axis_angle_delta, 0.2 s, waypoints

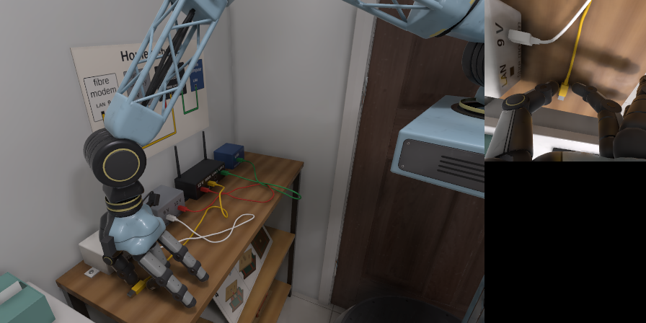R 503 581 23, 2 1 -100, -89 -47 -2, 22, tips 0 -24 176, 30 125 157, 0 22 178, -30 125 157. Camera 54 731 483, 63 -65 -43, -72 -69 -2

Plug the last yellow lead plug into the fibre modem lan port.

position: 0.0 0.0 0.0; rotation: 0.67 -0.74 0.03 0.1; gripper: 1.5; thumb: 0.0 0.5 0.0; index: 0.0 0.0 0.0; middle: 0.0 -0.4 0.0; ring: 0.0 0.0 0.0
